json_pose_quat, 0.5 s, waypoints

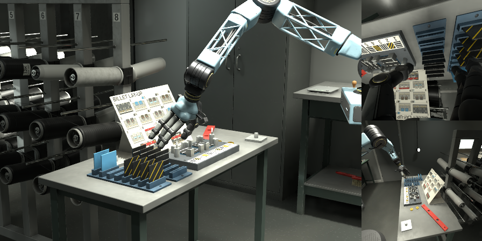R 798 212 1004, 34 -27 -90, 61 79 -1, 96, tips 0 -33 176, 30 107 170, 0 87 178, -30 107 170. Base. Camera 391 2115 1509, 20 -95 -22, -98 -20 0
{"arm": {"position": [0.798, 0.212, 1.004], "rotation": [0.209, 0.315, 0.923, -0.076], "gripper": 0.096, "thumb": [0.000, -0.033, 0.176], "index": [0.030, 0.107, 0.170], "middle": [0.000, 0.087, 0.178], "ring": [-0.030, 0.107, 0.170]}, "base": [0.000, 0.000, 0.000]}

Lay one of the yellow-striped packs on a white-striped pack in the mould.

{"arm": {"position": [0.826, 0.342, 0.989], "rotation": [0.363, 0.189, 0.909, -0.077], "thumb": [0.000, -0.032, 0.176], "index": [0.030, 0.108, 0.169], "middle": [0.000, 0.087, 0.179], "ring": [-0.030, 0.108, 0.169]}}
